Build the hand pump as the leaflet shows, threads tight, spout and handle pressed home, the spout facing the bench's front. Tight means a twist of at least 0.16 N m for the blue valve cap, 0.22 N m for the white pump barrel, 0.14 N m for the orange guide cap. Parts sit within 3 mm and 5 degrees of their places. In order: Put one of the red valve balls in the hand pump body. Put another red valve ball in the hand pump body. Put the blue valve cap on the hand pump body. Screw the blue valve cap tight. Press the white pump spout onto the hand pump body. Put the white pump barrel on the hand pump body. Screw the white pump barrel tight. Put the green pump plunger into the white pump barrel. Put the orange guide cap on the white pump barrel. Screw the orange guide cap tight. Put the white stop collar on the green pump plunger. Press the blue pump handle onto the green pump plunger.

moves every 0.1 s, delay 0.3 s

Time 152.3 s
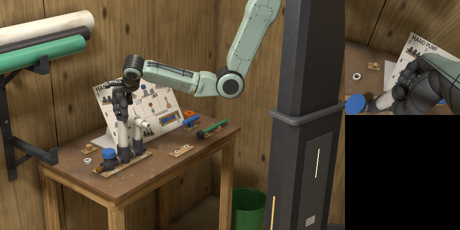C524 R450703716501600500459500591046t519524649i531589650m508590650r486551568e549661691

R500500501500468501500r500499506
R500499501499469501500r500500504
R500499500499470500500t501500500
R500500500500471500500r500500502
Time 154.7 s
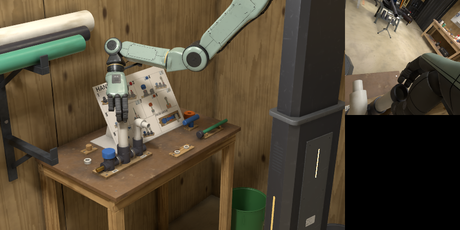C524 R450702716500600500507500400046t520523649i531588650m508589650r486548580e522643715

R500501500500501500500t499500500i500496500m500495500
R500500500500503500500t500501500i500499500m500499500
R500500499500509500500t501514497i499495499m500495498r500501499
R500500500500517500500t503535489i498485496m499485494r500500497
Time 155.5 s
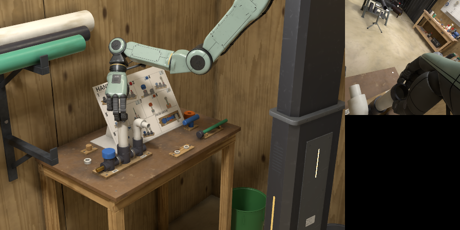C524 R450703717500600500487500401035t519528648i531583649m508582649r486548578e526646714

R500500498500538501500t507539486i498481495m500483494r500500497
R500500498500537500500t506532490i498485496m500486495r500501497
R500500498500537500500t506525494i498489498m499489497r500501497
R500500498500537501500t505517496i498492498m500493498r500501497
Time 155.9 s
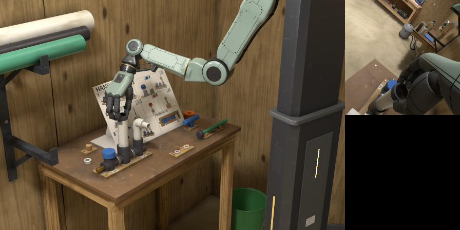C524 R450703717500600500436500423034t517529648i531583649m508582649r486548573e541656710

R500500498501535501500t504512498i499495499m500496499r500501497
R500500498501533500500t503510498i500496499m500497499
R499500498500532500500t504513498i499494499m500495499r500502498
R499500499500530501500t504521495i499490498m500491497r500501500
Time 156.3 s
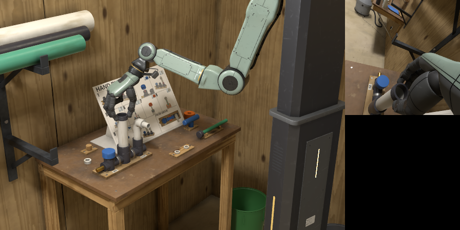C524 R450703717500600500405500469036t518528648i530583650m508582649r486549570e554662702

R500500499501530501500t505531492i498486497m500487496r500501500
R499500498501530500500t505530492m500488496
R499500498500530500500
R499500499500530500500t505527493
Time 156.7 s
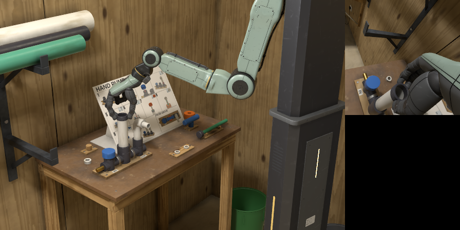C524 R450703717500600499401500516036t519527648i531583650m508581649r486551568e561664697

R499500499501531500500t505524494i499488497m500490497
R498500499501533500500t505522495i499489497m500491497r500500499
R498500499500534499500t505520495i499490497m500492497
R498500499500535499500t505519496i498491498m500492498
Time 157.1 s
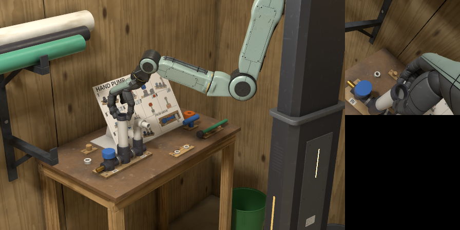C524 R450703717500600499419500559035t518528649i531583650m508581649r486551568e561664694

R498500500501537500500
R499500499501538500500t504521496i498490498
R498500499500537500500t504521495
R498500500500534499500t504519496
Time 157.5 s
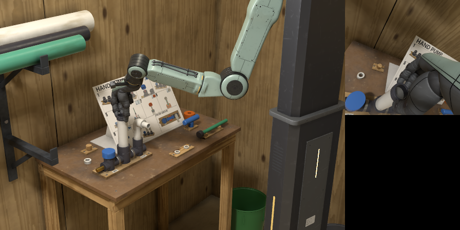C524 R450703717500600500460500592035t519527649i531583650m508581649r486551567e553662691

R498500500500527499500t504518496i499491498m500493498
R499500500500518499500t504517497
R499500501500509500500t504516497i499492498m500494498
Rt504515497
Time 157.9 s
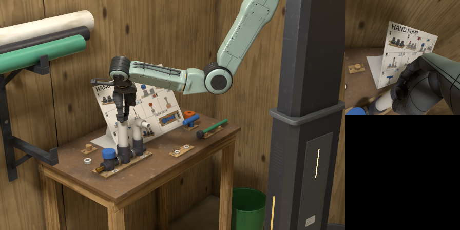C524 R450703717500600500512500599036t519528649i530583650m508582650r486551567e538656689

Ri499493498
hold
Rt502509498i500496499m500497499
Rt500502500i500499500m500499500
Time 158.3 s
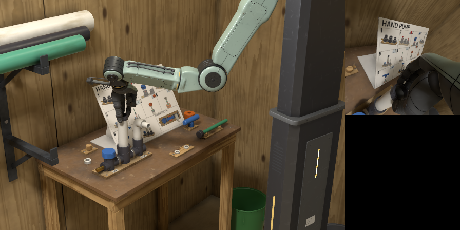C524 R450703717500600500524500597036t519527649i530583650m508581650r486551567e533653689

R498500500500499500500t500499500i500501500m500501500
R498500500500498500500
R499500500500495500500t501500500i500501500m500501500
R499500500500488500500t501499500i500501500m500501500
R500500500500480500500t501496500i500504500m500504500
R500500500500469500500m500506499r500498505
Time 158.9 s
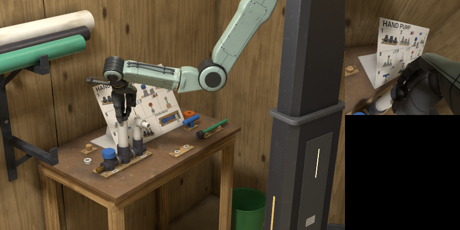C524 R450703717500600500523500597039t518525649i531584650m507583650r486551567e533653689

R500500500500461500500t500499500m501505500r500497507
R501500500500460500500m501502500r500498509
R501500500500462501500r500499507
R500500500500464501500t500501500r500500505
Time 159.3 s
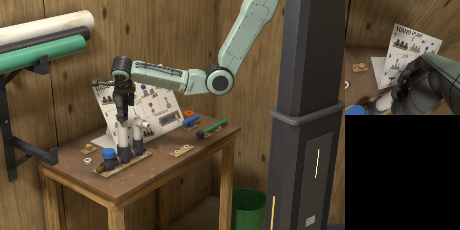C524 R449703717500600500492500600046t519522649i531588650m507587650r486551568e542658690

R500500500500466501500r500500503
R500500500500467501500
R500500500499469501500r500500501
R500500501499470500500
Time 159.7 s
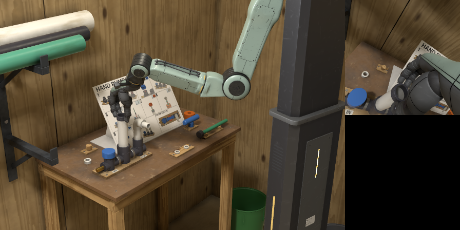C524 R450703717501600500437500578047t519523649i531588650m508589650r486548578e556663692

R500500501500471500500
R500500500500471500500
R500500500499470500500
R500500500499470500500
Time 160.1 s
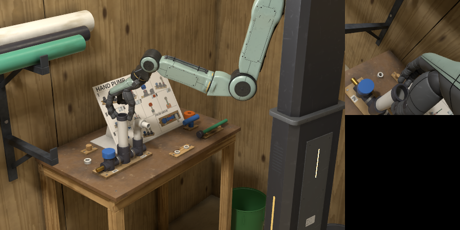C524 R450703717500600500408500539046t519523649i531588650m508589650r486548579e562664695

R500500500499470500500
R500501500499469500500
R500500501500467500500
R500500501500465500500
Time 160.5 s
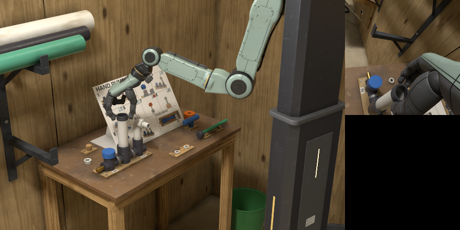C524 R450703716500600500400500494046t519523649i531588650m508589650r486548580e560663698

R500500500500463499500
R500500500500461499500
R500500500499459499500
R501500500499458499500
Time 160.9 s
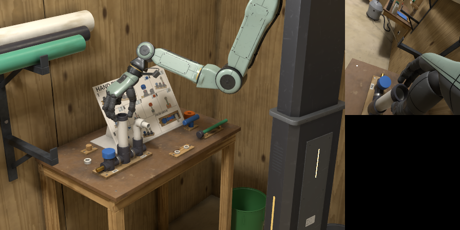C524 R450703716499600501416500446046t519523649i531588650m508589650r486548580e551660704

R501500500500458499500
R500499500500464499500
R500499500500472499500
R501499500500483499500
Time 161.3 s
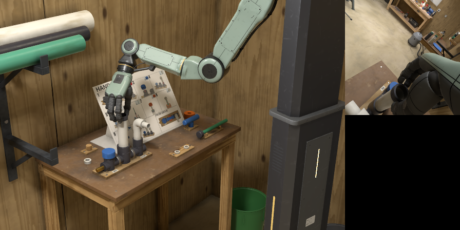C524 R450703716499600500464500407046t519523649i531588650m508589650r486548580e535652712

hold
R501500500
hold
Rt500502500m500499500
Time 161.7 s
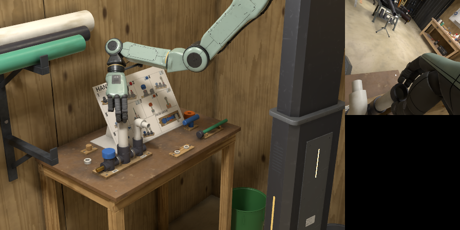C524 R450703716499600499506499400046t519523649i531588650m508589650r486548580e523644715

Rt500505500i500496500m500496500
Rt500506500m500495500
R500500500501501500500t500501500i500496500m500495500
R500500500501502500500t500503499i499500500m500499500
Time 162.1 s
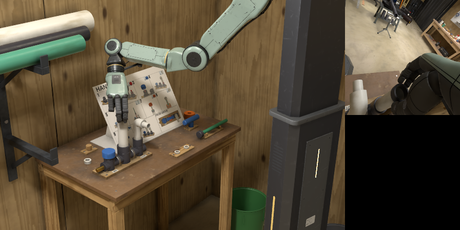C524 R450703716500600499507500400045t519524649i531588650m508588650r486548580e522643715

R500500499500507500500t501518496i499493499m499493498r500500498
R500500499499514500500t503536489i499485496m499486494r500500496
R501500499500523500500t505547481i498479493m499480491
R501500499500532500500t506543483i498481494m499482493r500500496
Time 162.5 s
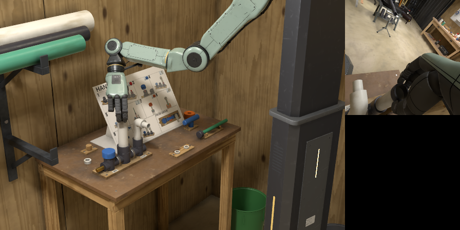C524 R450703716500600500504500400039t520526649i530585650m508584650r486548580e523644715

R500500499500536501500t506541485r500500497
R500500498500537501500t506538487i498482495m500483494r500500497
R500500498500537500500t505533489i498485496m500486495r500501497
R499500499500537500500t505527493i498489498m500489497r500501497
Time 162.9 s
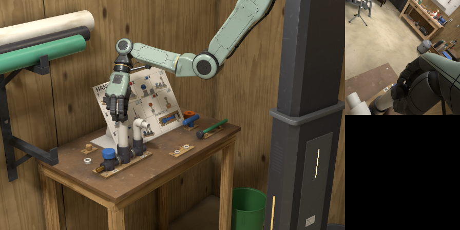C524 R450703717500600500465500406034t518529648i531583649m507582649r486548575e532650713

R499500499500538501500t504520495i498492498m500493498r500501497
R500500498500538501500t503514497i499494499m500495499r500501497
R499500498500536501500t502511498i499496499m500497499
R499500499500533501500t503513498i499495499m500495499r500501498
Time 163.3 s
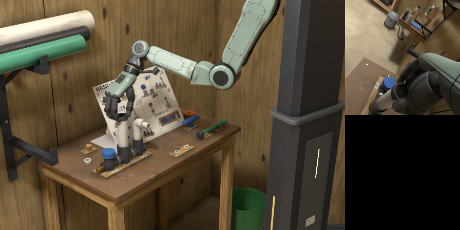C524 R450703717501600500420501440035t519529649i531583650m508582649r486549571e547659706

R499500499501532500500t504519496i499492499m500493498r500501499
R499500499501531500500t504524494i499490498m500491497r500501499
R499500499501530501500t504523494
R499500499500530501500t504521495i499491498m500492498
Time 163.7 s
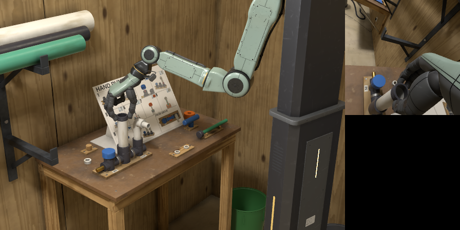C524 R450703717500600499401500489036t519528649i530583650m508583649r486551568e558663699

R499500500500530500500t504520495i499492498m500493498
R499500500501530500500t504519496
R499500499501531500500t503518496i499493498m500494498
R499500499500533500500t503517496
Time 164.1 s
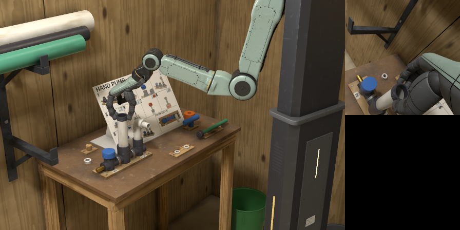C524 R450703717500600499406500535035t519528649i531583650m508582650r486551567e562664695

R499500500500534500500
R499500500501535500500t504519496i498492498m500493498
R499500500501536499500t504521495i498491498m500492498
R499500500500537499500t504523494i498490497m500491497
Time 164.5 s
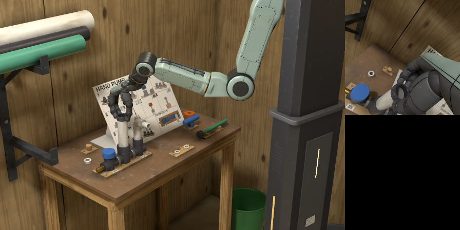C524 R450703717500600499434500575035t519528649i531583650m508583650r486551567e559663693

R499500501500538500500
R499500501500536500500i499490498
R499499501500529499500t504524494i499489498
R499499501500521499500t504526493m500490497
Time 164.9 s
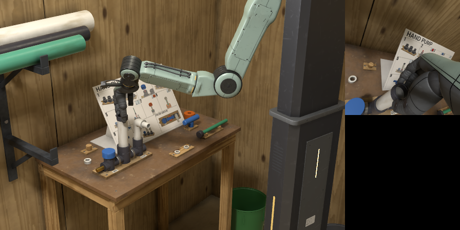C524 R450704717499600500484500599035t519528649i530583649m508582649r486551567e547660690

R499499501501512499500
Rt504524494m500491497
hold
Rt504521495i499490498m500492498
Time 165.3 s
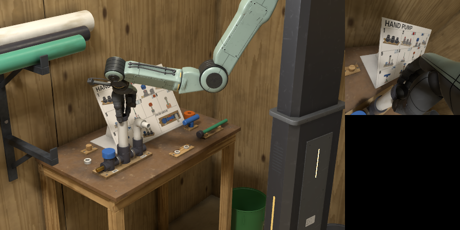C524 R450703717500600500522500597035t519528649i530583650m508582649r486551567e534654689

Rt503516496i499493498m500494498
Rt501505499i500498499m500498499
Rt500499500i500501500m500501500
R499500501500498500500
R500500501500496500500i500501500m500501500
R500500500500491500500t501500500i500501500m500501500
R500500500500483500500t500498500i500503500m500503500
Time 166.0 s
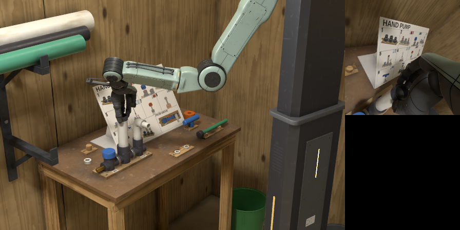C524 R450703717500600500524499597038t519526649i531583650m508583650r486551567e532653689

R500500500499472500500t500497500i500504500m500505500
R501500500499463500500t500497500
R501500500500460501500m500502500r500499503
R501500501500461501500t500500499r500499506
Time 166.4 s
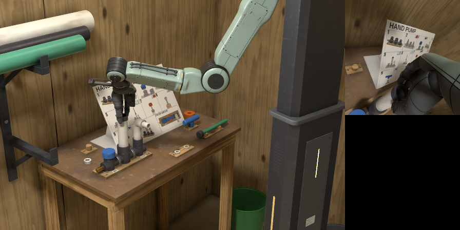C524 R450703717500600500509500600041t519525649i531585650m508585650r486551567e537655689

R500500500500464501500t500501500r500499506
R499500500500466501500r500499507
R500500500500467501500r500499506
R500500500500468501500r500499505
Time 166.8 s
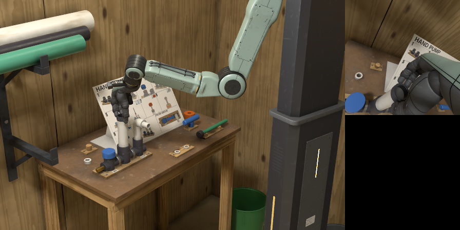C524 R450703717501600500452500588047t519522649i531588650m508589650r486550570e552662691

R500500500499469501500r500499503
R500500500499470500500
R500500500499471500500
R500500500499471500500
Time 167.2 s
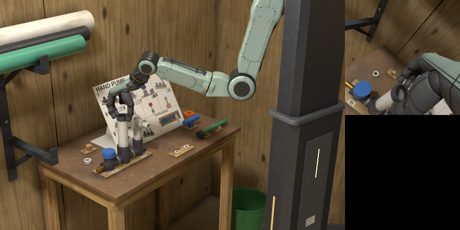C524 R450703717500600501415500553046t519523649i531588650m508589650r487549578e561664694

R500500500500470500500
R500500500500469500500
R500500500499469500500
R500500500499468500500
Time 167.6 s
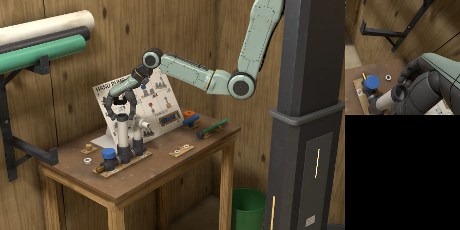C524 R450703716500600500400500509046t519523649i531588650m508589650r487548580e561664697

R500501500499466500500
R500500500500464500500
R500500501500462499500
R501500501500459499500
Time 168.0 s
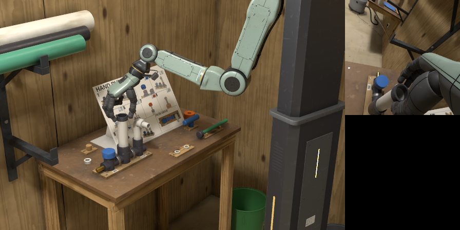C524 R450703716500600500408500461046t519523649i531588650m508589650r487548580e555662702

R500500500500458499500
R500500500500458499500
R500499500500461499500
R501499499500469499500
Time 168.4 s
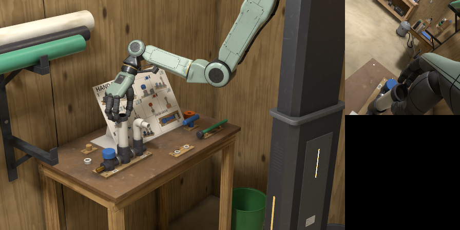C524 R450703717499600501445500416046t519523649i531588650m508589650r487548580e541656710

R501499499500480499500
hold
R501499501500498499500
R501500501
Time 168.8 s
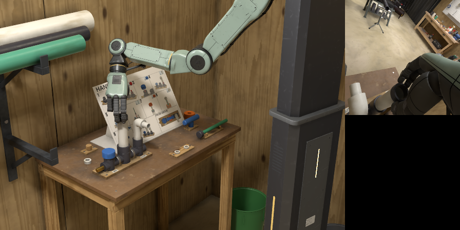C524 R450704716499600500500500400046t519523649i531588650m508589650r487548580e525645715

hold
R499500500500501500500t500504500i500498500m500497500
Rt500506500i500496500m500495500
R500500500500501500500i500496500m500495500
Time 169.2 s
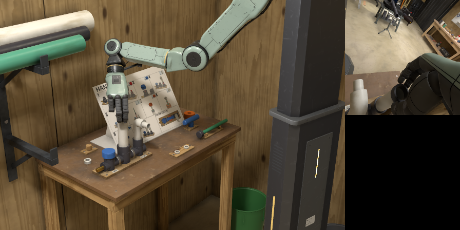C524 R450703716500600500508500400046t519523649i531588650m508589650r487548580e522643715

R500500500500502500500t500500499i500496500m500496500
R500500499500506500500t500505499i500499500m500499500
R500500499500512500500t502522495i499492498m500492497r500500498
R500501500500520500500t504539488i498485496m499485494r500500496
